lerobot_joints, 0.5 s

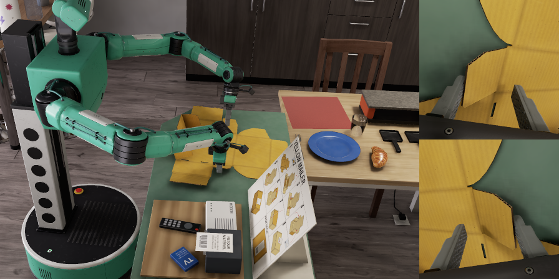R joints 96 37 -109 84 113 -60 41, 673 -151 41, 2 37 -93, -2 -93 -37, 60. L joints 82 36 -86 80 100 -74 40, 681 147 41, -2 -37 -93, -2 -93 37, 60. Torso joints 536. Base. Camera 731 -1631 1208, -6 81 -58, 99 10 4
{"right_j1.pos": 96.4, "right_j2.pos": 36.7, "right_j3.pos": -108.8, "right_j4.pos": 84.4, "right_j5.pos": 113.1, "right_j6.pos": -59.7, "right_j7.pos": 40.9, "right_grip.pos": 54, "left_j1.pos": 81.8, "left_j2.pos": 36.0, "left_j3.pos": -85.5, "left_j4.pos": 80.5, "left_j5.pos": 100.4, "left_j6.pos": -74.2, "left_j7.pos": 40.2, "left_grip.pos": 55, "t1.pos": 535.6, "forward.pos": 0.0, "left.pos": 0.0, "turn_left.pos": 0.0}

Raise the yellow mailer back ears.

{"right_j1.pos": 96.5, "right_j2.pos": 32.3, "right_j3.pos": -106.3, "right_j4.pos": 83.8, "right_j5.pos": 113.2, "right_j6.pos": -59.4, "right_j7.pos": 45.0, "right_grip.pos": 54, "left_j1.pos": 82.5, "left_j2.pos": 31.5, "left_j3.pos": -84.0, "left_j4.pos": 80.3, "left_j5.pos": 100.4, "left_j6.pos": -74.2, "left_j7.pos": 44.6, "left_grip.pos": 55, "t1.pos": 535.5, "forward.pos": 0.1, "left.pos": 0.1, "turn_left.pos": 0.0}
